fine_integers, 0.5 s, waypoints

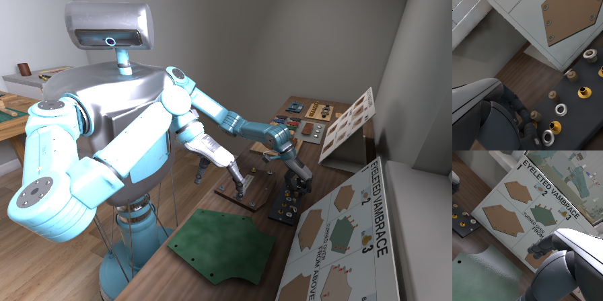R 499 -143 203, 1 0 -100, 100 0 1, 96, tips 15 -12 123, 21 106 124, 4 106 125. L 655 172 11, 0 0 -100, -99 10 0, 0, tips 18 -36 106, 19 -54 108, 6 -43 69. Base. Camera 719 -563 569, -37 79 -49, 90 44 1
49937,-14332,20332,22117,22220,37,9600,1503,-1203,12307,2121,10564,12425,405,10633,12533,65508,17203,1063,-21046,23323,34,0,1787,-3550,10600,1914,-5365,10794,643,-4337,6885,0,0,0

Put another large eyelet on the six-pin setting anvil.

49927,-14329,20329,22118,22220,36,9600,1500,-1198,12308,2123,10560,12426,403,10630,12534,65370,17431,2289,-21044,23326,42,0,1787,-3754,10497,1934,-5213,10739,625,-4332,6886,-1,5,0
